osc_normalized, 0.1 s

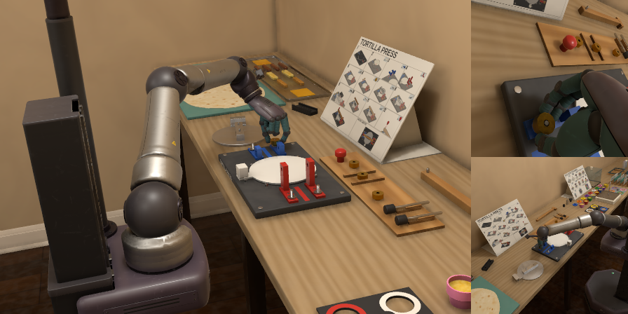R 474 486 48, 0 0 -100, 70 -71 0, 22, tips 13 27 124, 24 65 125, 6 64 125, -9 40 61, -21 40 54. Base. Camera -15 -1067 682, 21 90 -39, 96 -26 -7

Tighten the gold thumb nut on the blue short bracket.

[-0.001, -0.001, 0.003, 0.000, 0.000, 0.302, 0.42, 0.000, 0.000, 0.000, 0.000, 0.000, 0.000, 0.000, 0.000, 0.000, 0.000, 0.000, 0.000, 0.000, 0.000, 0.000, 0.000, 0.000, 0.000]
